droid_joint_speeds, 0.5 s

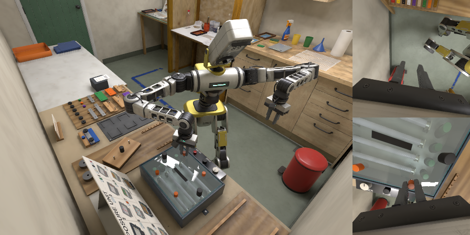R joints 88 62 -86 117 -90 92 87, 389 -252 114, 0 0 -100, -53 -85 0, 17. L joints 122 64 -105 129 -70 92 -5, 323 232 202, 0 -1 -100, -93 -37 0, 32. Torso joints 383. Base. Camera 1034 -423 888, -76 15 -64, 18 98 1

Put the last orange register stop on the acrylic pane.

[-0.05, 0.00, -0.03, 0.00, -0.06, -0.06, 0.00, 1.00, 0.00, 0.00, 0.00, 0.00, 0.00, 0.00, 0.00, 0.70, 0.000, 0.000, 0.000, 0.000]
